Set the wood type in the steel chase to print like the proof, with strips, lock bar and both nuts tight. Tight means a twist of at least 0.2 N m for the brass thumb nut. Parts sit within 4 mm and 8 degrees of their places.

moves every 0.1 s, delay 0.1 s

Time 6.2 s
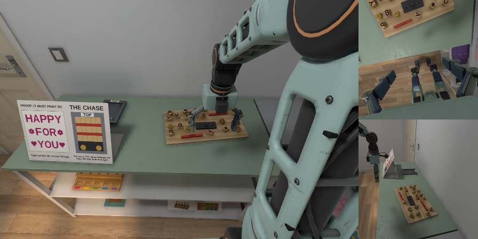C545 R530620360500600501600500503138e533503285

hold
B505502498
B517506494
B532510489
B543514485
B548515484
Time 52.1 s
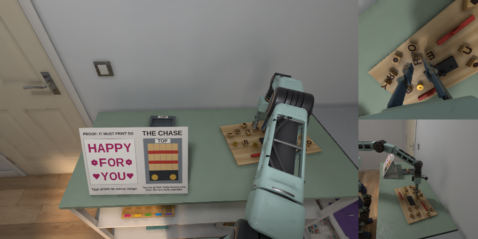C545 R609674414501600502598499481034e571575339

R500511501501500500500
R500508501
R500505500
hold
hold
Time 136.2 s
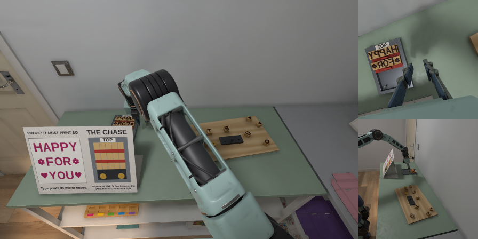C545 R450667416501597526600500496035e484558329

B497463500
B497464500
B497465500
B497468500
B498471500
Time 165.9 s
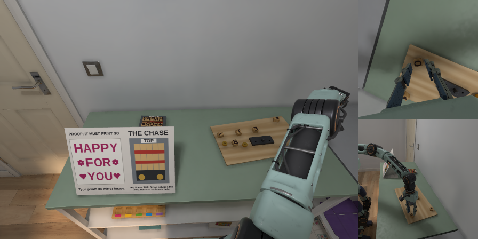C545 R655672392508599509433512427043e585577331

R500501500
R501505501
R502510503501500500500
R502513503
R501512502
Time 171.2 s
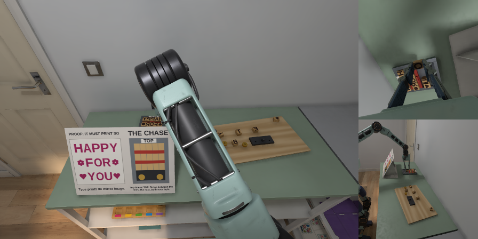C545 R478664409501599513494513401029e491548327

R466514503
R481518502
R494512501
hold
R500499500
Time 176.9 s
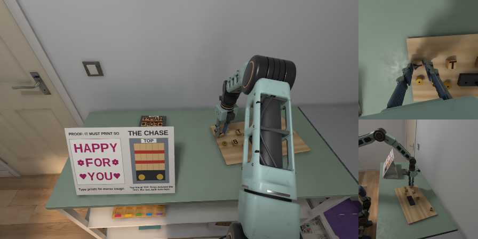C545 R556678408500600500593500538030e550554340

hold
hold
R500500500500500500504
hold
hold
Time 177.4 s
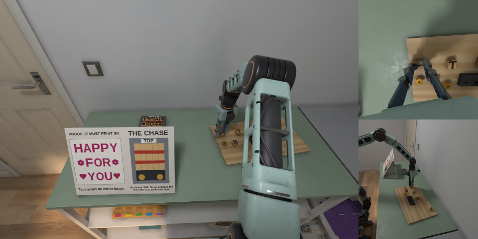C545 R556678408500600500593500538029e550554340

hold
hold
R500488500
R497476500500501500500
R485469501501506500500
R470471501500513500500
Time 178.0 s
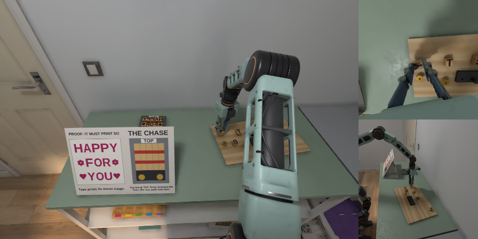C545 R555672408500600500593500536029e550551338

R455479502499526500500
R444489501499537500500
R440496502500542499500
R439499502500544499500
R438500502500545500500
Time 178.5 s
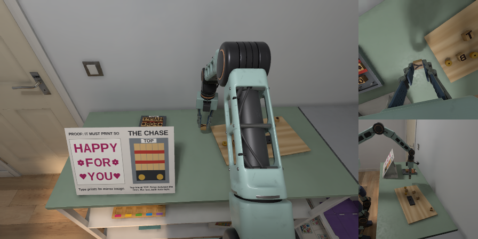C545 R528664409500600500597500478029e532544337

R439500502500544500500
R439500502501545500500
R439500502501545500500
R439501503501545500500
R440502503500543500500
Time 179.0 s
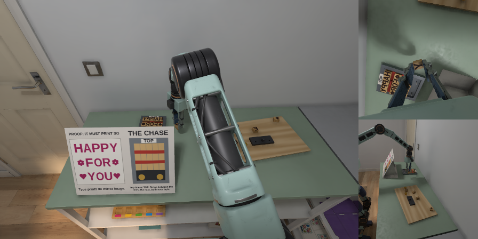C545 R495664410500600500549500413029e508549335

R444505502500537500500
R450509502501529500500
R467515501501517500500
R482518501500508500500
R493513500500503501500
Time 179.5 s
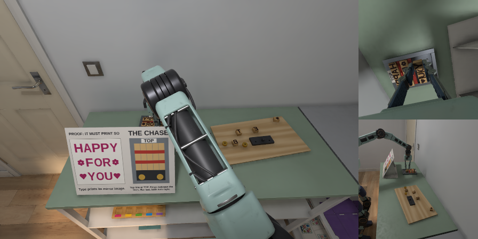C545 R470669411501600500499500400029e492561334

R498505500
hold
hold
R501503500
R501506500500500499500
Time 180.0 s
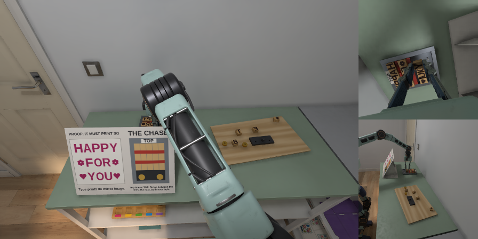C545 R469671411500600500497500400029e491564334

R500510500
R500513500
R500514500
R500512500
R500508500
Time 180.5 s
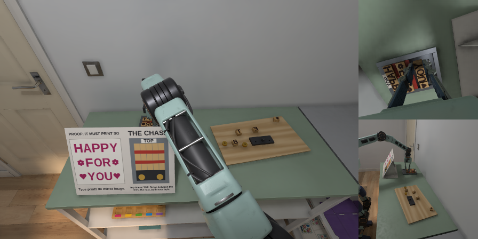C545 R469676411501600500497500400029e490568335

R500505500
hold
hold
R500501500500500500514
R500501500500500500505
hold
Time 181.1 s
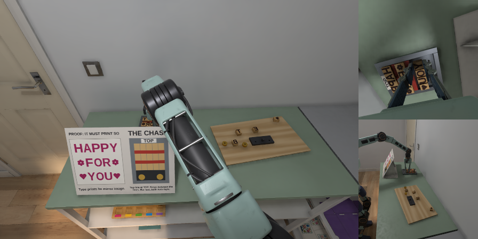C545 R469678411500600500497500400029e490569336

hold
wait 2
R500495500
R500488500
R500481500
R500478500
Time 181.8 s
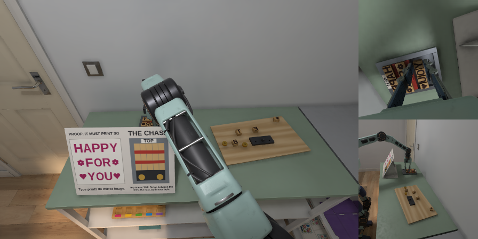C545 R469677411500600500497500400034e490567335

R500480500
R500485500
hold
R500498500
hold
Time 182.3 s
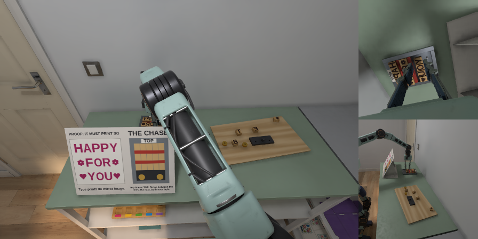C545 R469668411500600500497500400034e491562334

hold
B500499500
B500496500
B500492500
B500487500
B500483500
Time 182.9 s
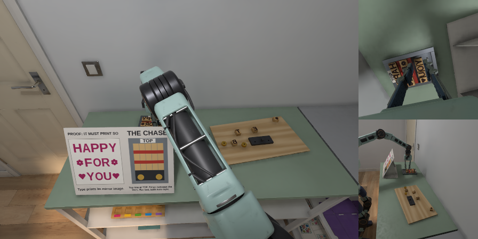C545 R469668411501600500497500400034e491562334

B500479500
B500476500
B500473500
B500470500
B500467500
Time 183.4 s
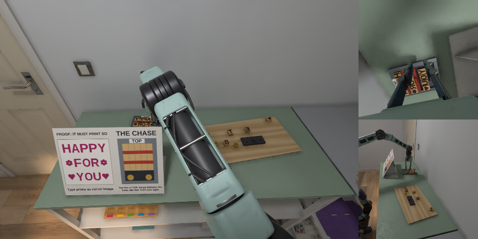C545 R469668411501600500497500400034e491562334

B500465500
B500463500
B500462500
B501462500
B501462500
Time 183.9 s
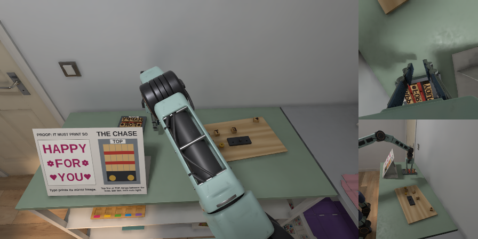C545 R469668411501600500497500400034e491562334

B500463500
B500464500
R500499500 B500465500
B500466501
B500468501
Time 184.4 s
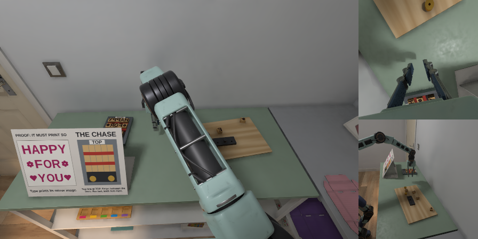C545 R469668411500600500497500400034e491562334

B500471500
B500474500
B500478500
B500482500
B500485500
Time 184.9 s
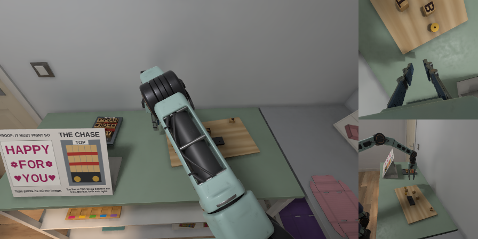C545 R469667411500600500497500400034e490562334

B500489500
B500494500
hold
hold
hold
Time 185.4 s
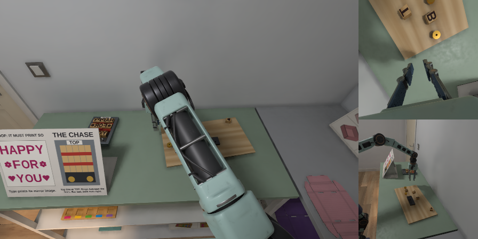C545 R469668411500600500497500400034e491562334

hold
R513500503500499500500
R527500506500497500503
R542500509500491500500
R550500510501484500505
